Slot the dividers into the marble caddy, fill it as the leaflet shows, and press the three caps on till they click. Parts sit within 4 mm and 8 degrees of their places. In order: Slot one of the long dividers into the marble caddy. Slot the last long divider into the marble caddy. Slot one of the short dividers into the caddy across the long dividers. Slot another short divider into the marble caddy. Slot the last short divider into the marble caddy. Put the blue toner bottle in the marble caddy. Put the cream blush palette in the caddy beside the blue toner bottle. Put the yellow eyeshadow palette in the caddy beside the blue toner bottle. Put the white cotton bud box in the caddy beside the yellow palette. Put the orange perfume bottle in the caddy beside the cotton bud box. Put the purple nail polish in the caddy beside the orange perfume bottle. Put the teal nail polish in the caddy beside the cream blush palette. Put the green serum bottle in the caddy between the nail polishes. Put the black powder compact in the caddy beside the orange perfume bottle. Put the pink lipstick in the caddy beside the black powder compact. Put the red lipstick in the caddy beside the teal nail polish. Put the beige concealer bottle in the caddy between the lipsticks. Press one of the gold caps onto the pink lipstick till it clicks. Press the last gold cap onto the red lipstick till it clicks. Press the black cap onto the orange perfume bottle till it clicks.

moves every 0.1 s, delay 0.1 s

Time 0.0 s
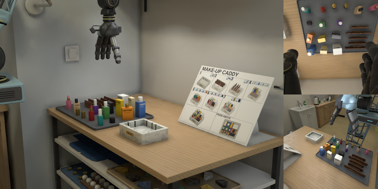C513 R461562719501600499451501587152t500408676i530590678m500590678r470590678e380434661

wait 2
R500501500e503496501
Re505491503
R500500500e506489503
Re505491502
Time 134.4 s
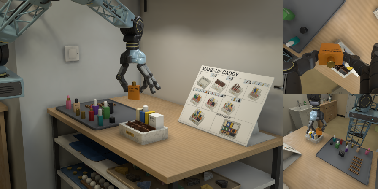C513 R494590661503600499593497464048t500463676i530605672m500534678r470595677e422475579

R520495443499528500500e483494485
R520500443500526500500e486498486
R519507446500523500500e491503487
R516520456499519500500e499509489
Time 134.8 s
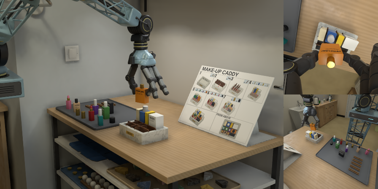C513 R502590636502600498571497430048t500463676i530605672m500534678r470595677e416475572

R511530468499515500500e506513493
R506534484499509499500e509514497
R502531494499504499500e509513499
R500523500e508510500
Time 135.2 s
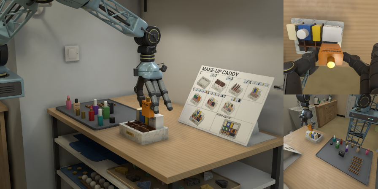C513 R506602624501600497557497418048t500463676i530606672m500534678r470595677e419481569

R500515501
R500507501
R499502501
hold
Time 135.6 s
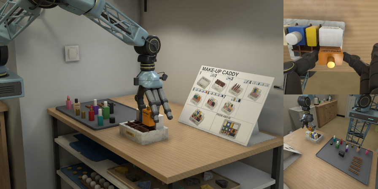C513 R506608624502600497556497417048t500463676i530606672m500534678r470595677e421483569

hold
hold
R499501499
R498502499
R498503499
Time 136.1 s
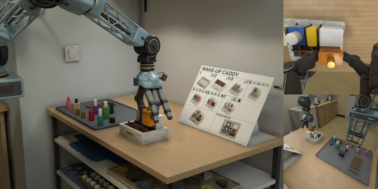C513 R506609624502600497556496417048t500463676i530606672m500534678r470595677e421483569

R499504500
R500505500
R500505501
R500504501
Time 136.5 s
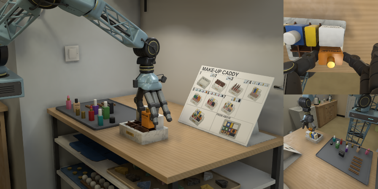C513 R506611624502600497556496417048t500463676i530606672m500534678r470595677e421484569

R500504500
R500505500
R500505500e502505499
R499504500e502505499
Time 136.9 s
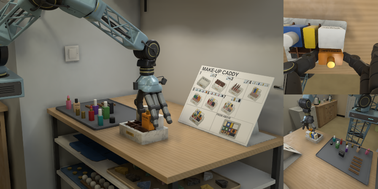C513 R506613624502600497556496418048t500463676i530606672m500534678r470595677e422485569

R499504499e502503500
R500504500e503503500
R500505500e503503501
R500505500e502503501
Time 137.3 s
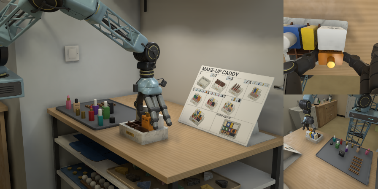C513 R506615624502600497556496417048t500463676i530606672m500534678r470595677e423487569

R500504500e502503500
R500504500e502503500
R500504500e503503501
R500505500e503503501
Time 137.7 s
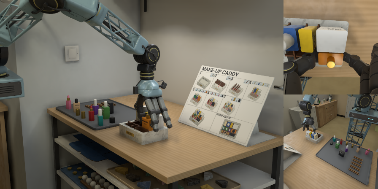C513 R506618624502600497556496417048t500463676i530606672m500534678r470595677e424488569

R500504500e503503501
R499505500e502504500
R500504500e502503500
R500503500e502502501
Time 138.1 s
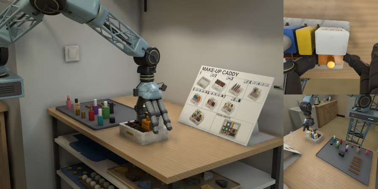C513 R506620624502600497556497418048t500463675i530606672m500534678r470595677e424489569

R500499500
hold
R500500500
hold
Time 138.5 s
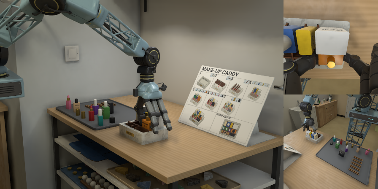C513 R506619624502600497556497417048t500463675i530606672m500534678r470595677e424489569

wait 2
R500500500499500500500t500506499i500501499m500490498
Rt500501500i500501500m500499500
Rt500499500m500501500
Ri500502499
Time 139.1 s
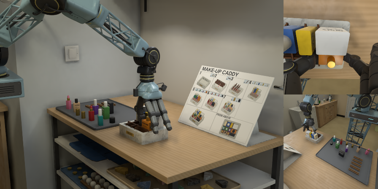C513 R506619624502600496556496418050t500462676i530604673m500535678r470595677e424488569

Rt500499500m500500499
Rt500499500i500499501m500501500
Rt500497500i500499500m500503500
Rt500497500
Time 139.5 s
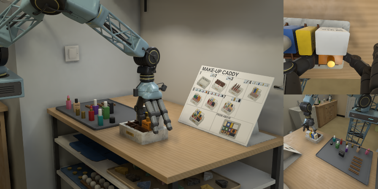C513 R506619624502600496556496418053t500460676i530605672m500537678r470595677e424488569

Rt500497500m500502500
hold
Rt500499500
Ri500509495r500504498
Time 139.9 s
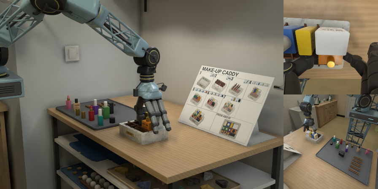C513 R506619624502600496556496418057t500458676i530599676m500539678r470595677e424488570

Rt500501500i500515490r500516491
Ri500521486m500501500r500517491
Ri500516488r500516490
R500496500i500510493r500515489
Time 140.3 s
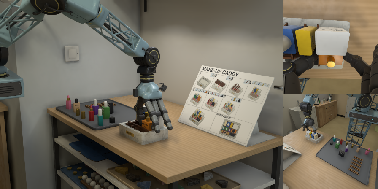C513 R506619624502600496556496418057t500458676i530614666m500539678r470611668e424488570

R500489500i500505496r500512491
R499480500i500505496r500509493
R499471500i500507494r500505496e490486500
R494467509500499500500e488483501
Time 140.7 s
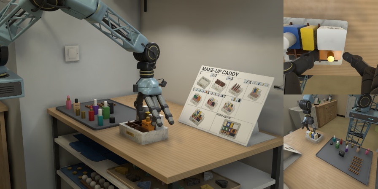C513 R506611624502600496556496418057t500459676i530620661m500539678r470622659e421484570

R484471523500497500500i500504496r500503497e489479507
R475478537500495498500e491476512
R469487546500493498500e494478515
R466494548500492498500t500499500i500504496r500504496e498481517
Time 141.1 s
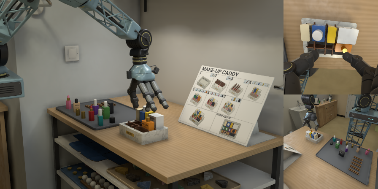C513 R496601638505600496562494422057t500459676i530621660m500539678r470622660e417474575

R466498549500491498500i500503497r500504496e500484518
R465498549501490497500e501485519
R465499549501490497500e501486520
R465498549501490497500i500503497r500503497e503487522
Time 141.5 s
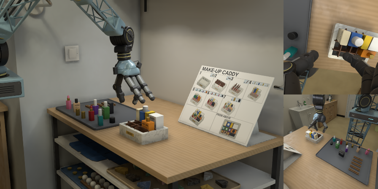C513 R481600660510599498572491432058t500458676i530620661m500539678r470622660e418466584

R466499549502489497500e504489523
R466498549502488497500i500503497e505490524
R465499549502489497500i500503497e507492526
R466499549502489497500i500503497r500503497e507492528
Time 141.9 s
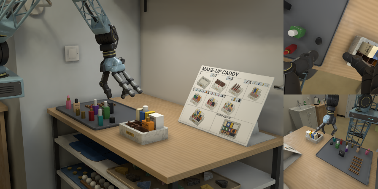C513 R466600682516599501582488444058t500458676i530618663m500539678r470621660e420461596

R466499549502489497500i500503497e508493530
R466499549502490497500e509495532
R466500549502491497500r500503497e511497534
R467504546502492498500e513501535
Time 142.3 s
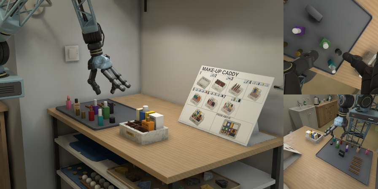C513 R450600706521598507590484459058t500458676i530616665m500539678r470620661e424459610

R471509542502493498500e515505535
R476514534502494499500i500506495r500503497e516509532
R483518525501495499500e516512527
R490519515r500503497e515514519
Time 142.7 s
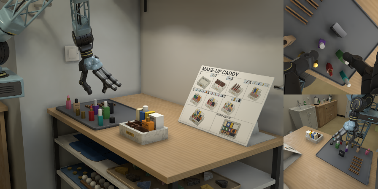C513 R441605719522597510592483466058t500458676i530617663m500539678r470618663e431462625

R495517507501499500500i500505496r500507494
R498511501501499500500i500505496
Ri500505496
Ri500504496r500503497
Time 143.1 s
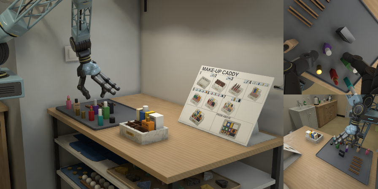C513 R440611721522597511593483467058t500458676i530622660m500539678r470624658e435466628

Ri500503497
R500500500
R500502500500499500500t500503500m500497500
R500504500500497500500t500506500m500493500
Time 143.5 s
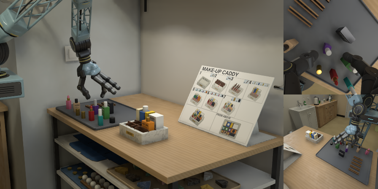C513 R440611721522597511593483467058t500458676i530624657m500539678r470624657e435466628

R500505500500497500500t500510500m500490500
R499505500t500512500m500489500
R499506500t500512500m500489500
R500509500t500501500m500498500
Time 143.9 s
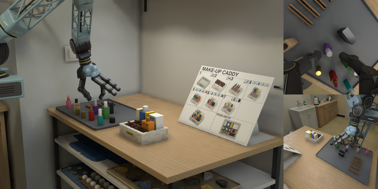C513 R440613721521597512594483470035t500469676i530624657m500528678r470624657e436467629

R500510500t500505499i500496503m500491498r500496503
R500508501t500501500i500501500m500498500r500501500
R500505500t500501500m500499500r500501499
Rt500505499i500499501m500494498r500499501
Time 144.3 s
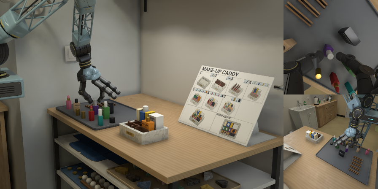C513 R440617721521597512594483470028t500472675i530624658m500523677r470624658e438470630

R500500500t500500501i500501499m500500501r500501499
Rm500501501
Rt500503499i500499501m500496499r500499501
Rt500502500i500501499m500499500r500501499
Rt500505500m500496500
Ri500501499m500498501
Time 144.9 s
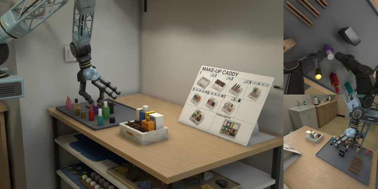C513 R440617721521597512594483470022t500475675i530624657m500520677r470624657e438470630

Rt500504501m500497501
Rt500505500m500496500
Rt500505500m500496500
Rt500506500m500495500
Rt500502499m500497499r500500501
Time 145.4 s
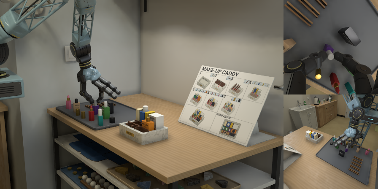C513 R440617721521597512594483470013t500480676i530624657m500516678r470625657e438470630

Rt500504498i500496503m500492497r500497503
Rt500507496i500493506m500487494r500493506
Rt500508496i500492506m500487494r500493506
Rt500509497i500492506m500487495r500492506
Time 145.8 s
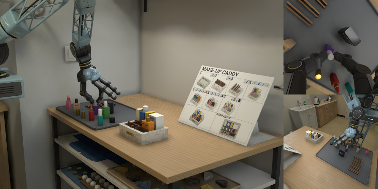C513 R440617721521597512594483470011t500480676i530619661m500515677r470620661e438470630

Ri500492506r500492506
Ri500492505r500492506
Ri500492505r500492505
R500495500i500492505r500492505
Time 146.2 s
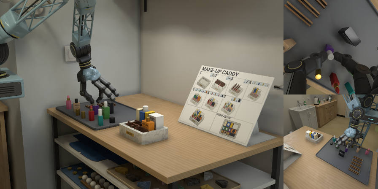C513 R440617721521597512594483470011t500481676i530609668m500515677r470611668e438470630

R500488500i500493504r500492505e495493495
R499479499i500493504r500492505e489486491
R500470498i500493504r500492505e481479489
R504463493500501500500e474475481
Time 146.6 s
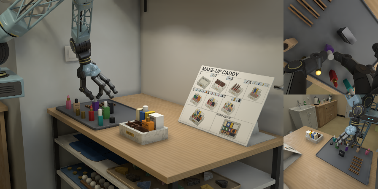C513 R440606721522597512594483470011t500481676i530600673m500515678r470600674e433464627

R511459484500502500500i500494503e470474470
R520462472500503501500e469478462
R526471463500504501500e473486458
R530480458500505500500e477493457
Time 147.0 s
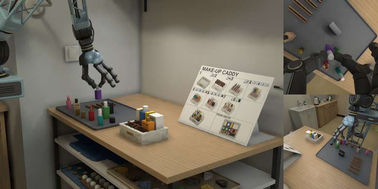C513 R447592710522597511592483466011t500481676i530596675m500515678r470598676e420454611

R533487453500505500500e479498458
R534490450500505500500e480501460
R534492450500506500500e482503463
R535493451500506500500e483505466
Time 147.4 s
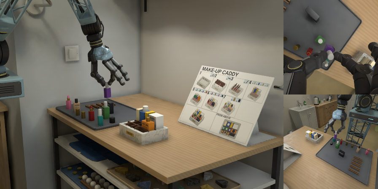C513 R462587688523597510589483458011t500481676i530596675m500515678r470598676e411454593

R535493451499506500500e484506469
R534493450499507500500e485506471
R534492450499507500500e486506473
R535493450500506500500e487508475
